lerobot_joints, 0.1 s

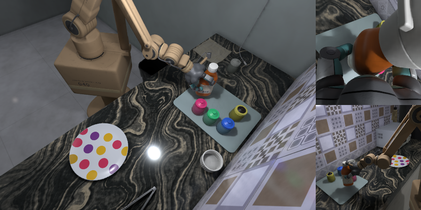R joints -70 39 148 15 36 72, 227 653 147, 13 81 -57, 99 -16 0, 58, tips 0 -46 119, 30 18 117, -32 18 118. Torso joints 83. Camera 755 452 740, -53 -3 -85, -11 99 4
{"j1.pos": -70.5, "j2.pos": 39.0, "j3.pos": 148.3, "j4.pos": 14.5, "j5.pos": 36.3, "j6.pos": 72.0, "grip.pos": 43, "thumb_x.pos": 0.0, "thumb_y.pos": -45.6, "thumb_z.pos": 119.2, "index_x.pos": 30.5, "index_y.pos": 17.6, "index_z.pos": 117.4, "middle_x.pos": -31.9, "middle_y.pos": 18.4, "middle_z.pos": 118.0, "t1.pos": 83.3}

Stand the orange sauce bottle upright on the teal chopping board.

{"j1.pos": -72.8, "j2.pos": 41.2, "j3.pos": 147.9, "j4.pos": 6.6, "j5.pos": 35.2, "j6.pos": 81.8, "grip.pos": 32, "thumb_x.pos": 0.0, "thumb_y.pos": -31.0, "thumb_z.pos": 114.5, "index_x.pos": 27.5, "index_y.pos": 7.6, "index_z.pos": 114.4, "middle_x.pos": -28.9, "middle_y.pos": 10.4, "middle_z.pos": 116.0, "t1.pos": 83.4}
